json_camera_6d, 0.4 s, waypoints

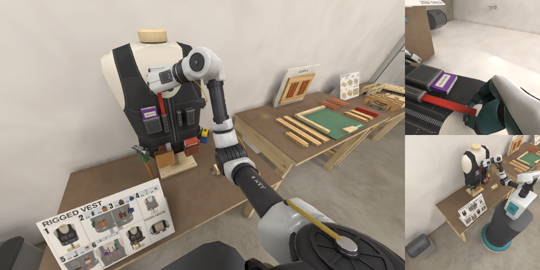R -167 -169 513, -40 -10 91, -89 28 -36, 3, tips 16 33 124, 17 58 126, 6 45 63, -10 43 56, -22 42 51. Base. Head -25 39. Camera 802, 0 -77 -64
{"arm": {"position": [-0.167, -0.169, 0.513], "rotation": [0.221, 0.955, 0.199, -0.888, 0.281, -0.363], "gripper": 0.003, "thumb": [0.016, 0.033, 0.124], "index": [0.017, 0.058, 0.126], "middle": [0.006, 0.045, 0.063], "ring": [-0.010, 0.043, 0.056], "little": [-0.022, 0.042, 0.051]}, "base": [0.000, 0.000, 0.000], "head": [-0.438, 0.680]}

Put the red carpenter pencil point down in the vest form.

{"arm": {"position": [-0.166, -0.161, 0.520], "rotation": [0.221, 0.955, 0.198, -0.888, 0.282, -0.364], "gripper": 0.000, "thumb": [0.018, 0.045, 0.121], "index": [0.018, 0.046, 0.121], "middle": [0.006, 0.045, 0.063], "ring": [-0.010, 0.043, 0.056], "little": [-0.022, 0.042, 0.051]}, "base": [0.000, 0.000, 0.000], "head": [-0.439, 0.680]}
